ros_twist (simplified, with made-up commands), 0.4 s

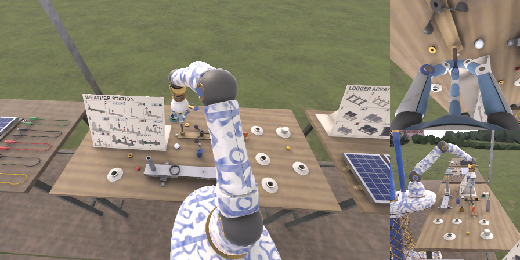R 596 63 143, 0 0 -100, -36 93 0, 9, tips 0 -11 148, 11 7 147, -11 7 148. Base. Head -14 50. Camera 14 132 755, 62 -16 -77, -25 -97 0

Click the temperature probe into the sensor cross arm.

twist: {linear: {x: 0.001, y: 0.000, z: 0.041}, angular: {x: 0.00, y: 0.00, z: 0.00}}
gripper: {position: 0.000}
thumb: {thumb_x: 0.000, thumb_y: 0.027, thumb_z: -0.014}
index: {index_x: -0.031, index_y: -0.017, index_z: -0.021}
middle: {middle_x: 0.031, middle_y: -0.018, middle_z: -0.021}
cmd_vel: {linear: {x: 0.000, y: 0.000}, angular: {z: 0.000}}
head: {pan: 0.00, tilt: 0.00}
